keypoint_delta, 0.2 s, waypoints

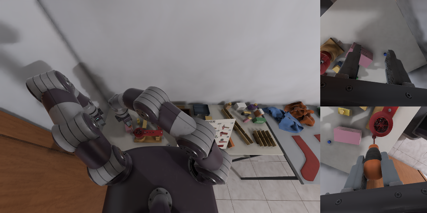R -212 655 317, -1 100 1, 63 1 -78, 29. L -420 712 348, 1 100 -1, -68 1 74, 46. Base. Head 0 56. Camera 1729, 0 83 56, 100 0 0

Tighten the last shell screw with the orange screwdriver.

R501501497524500500478500503 L500500500 B500500500
